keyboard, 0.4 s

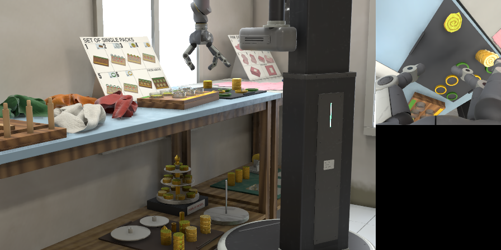R 63 159 2529, 0 100 -1, 100 0 2, 60, tips 0 -43 168, 30 125 157, 0 41 170, -30 124 157. Base. Camera 277, 0 17 99, 100 1 0

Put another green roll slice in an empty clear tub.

> d27 f16 w77 e27
